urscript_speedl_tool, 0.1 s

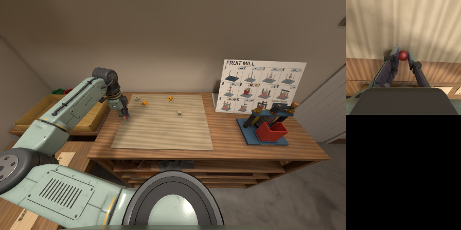R -275 497 429, 0 100 0, 3 0 -100, 22. Base. Head 0 49. Camera 1335, 0 75 66, 100 0 0

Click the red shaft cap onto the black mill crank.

speedl(in_tool([0.187, 0.017, -0.078, 0.00, 0.00, 0.00]), a=5)
rq_move(229)
set_base([0.000, 0.000, 0.00])
set_head([0.00, 0.00])
